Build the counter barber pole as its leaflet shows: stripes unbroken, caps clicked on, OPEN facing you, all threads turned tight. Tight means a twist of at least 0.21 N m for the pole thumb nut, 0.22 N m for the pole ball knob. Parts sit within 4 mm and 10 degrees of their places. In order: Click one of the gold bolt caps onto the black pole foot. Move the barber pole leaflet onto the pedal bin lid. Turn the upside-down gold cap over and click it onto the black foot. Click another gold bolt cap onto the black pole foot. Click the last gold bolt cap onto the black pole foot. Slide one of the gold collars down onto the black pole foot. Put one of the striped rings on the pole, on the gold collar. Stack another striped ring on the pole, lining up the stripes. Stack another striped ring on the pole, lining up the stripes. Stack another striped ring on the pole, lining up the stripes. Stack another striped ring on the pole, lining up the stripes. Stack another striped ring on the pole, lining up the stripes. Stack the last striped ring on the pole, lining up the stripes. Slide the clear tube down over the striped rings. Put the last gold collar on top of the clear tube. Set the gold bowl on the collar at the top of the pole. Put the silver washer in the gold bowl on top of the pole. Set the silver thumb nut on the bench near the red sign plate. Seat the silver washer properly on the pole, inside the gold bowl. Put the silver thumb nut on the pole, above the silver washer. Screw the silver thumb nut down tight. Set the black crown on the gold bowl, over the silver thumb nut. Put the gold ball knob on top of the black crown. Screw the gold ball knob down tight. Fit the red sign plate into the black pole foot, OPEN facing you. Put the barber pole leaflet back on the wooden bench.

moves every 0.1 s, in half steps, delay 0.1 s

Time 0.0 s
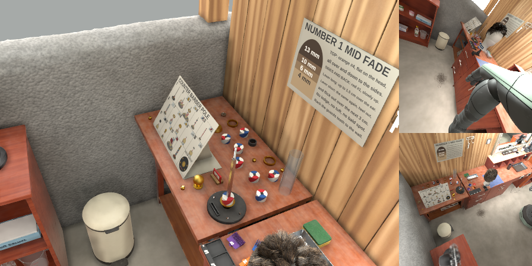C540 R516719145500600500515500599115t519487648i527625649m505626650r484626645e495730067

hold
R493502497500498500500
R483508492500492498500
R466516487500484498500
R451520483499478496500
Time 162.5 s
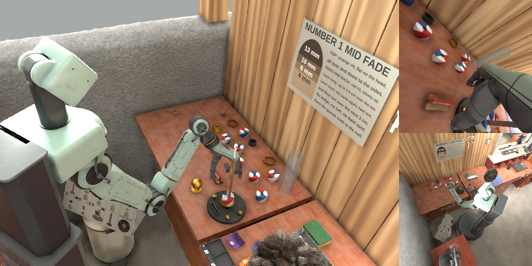C540 R542754482504594465600500510061t520501649i520609650m508552589r486548580e465753446

R493478578486462497500t500506500i500495500
R499480596485456495500t500501500i499500500
R506480612483452494500t500505500i500496500r500500499
R511482621485452492500t500501500i500499500r500500501
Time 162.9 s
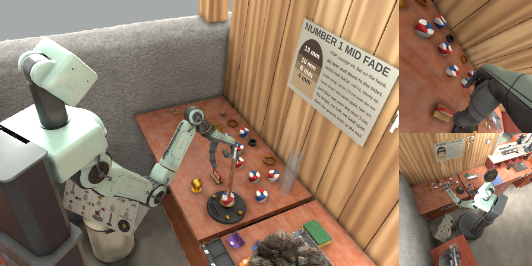C540 R541750497516589458594500535050t520508649i519603650m508552589r486548580e465750453

R514486624489454491500t500502500r500500501
R518490622492456491500t500501500i500501500
R521494622492456491500
R523496621493456490500i500499500r500500499
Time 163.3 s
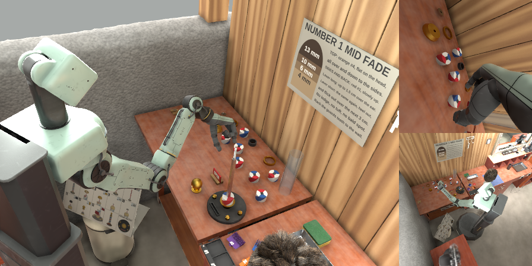C540 R546746528538582458573501568047t520511649i519602650m508552589r486548580e466739467

R523496621495456488500
R523498621496456487500
R523500621498454486500
R521506617498450486500
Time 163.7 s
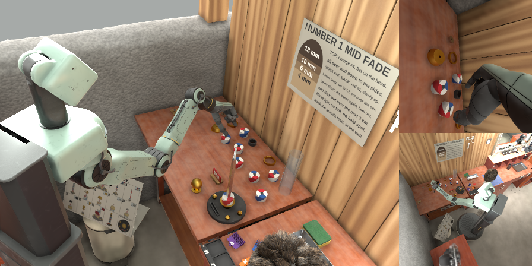C540 R551745552554577466552502586046t520511649i519601650m508552589r486548579e468731474

R519514614499448484500
R518520604500448486500
R515522590500452486500
R512532566503462489500
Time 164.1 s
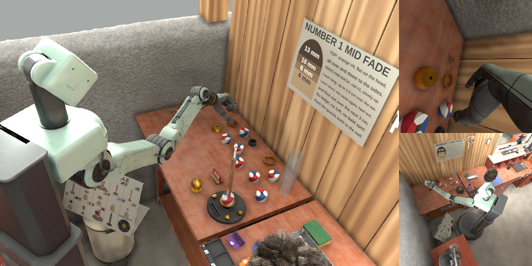C540 R556748580573568489513502599046t520511649i519601650m508552589r486548579e473717482

R509546539504476493500
R505548517504486496500
R503538506
R501526499
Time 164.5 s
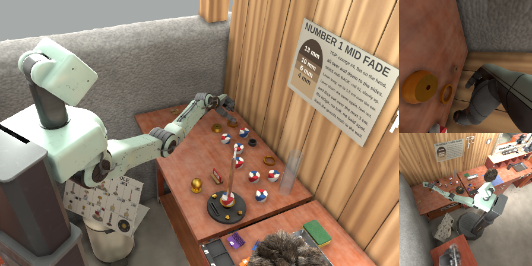C540 R557757589577564502497501600046t520511649i519601650m508552589r486548579e474715483

hold
hold
hold
hold
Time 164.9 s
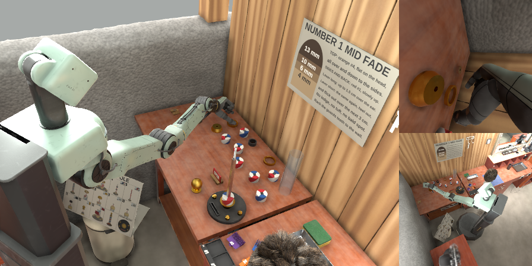C540 R557759589577564503497500600046t520511649i519601650m508552589r486548579e474716483

R501512501
R501526501
R501534501
R503534500
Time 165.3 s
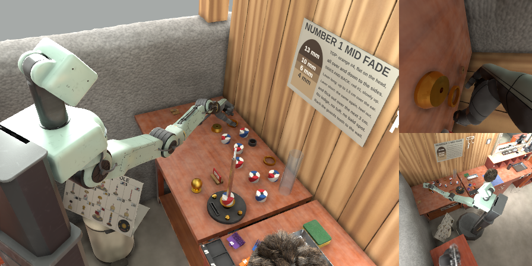C540 R558764589577564502497500600046t520511649i519601650m508552589r486548579e475714483

R501526501
R500518500499500501500
hold
R500504500
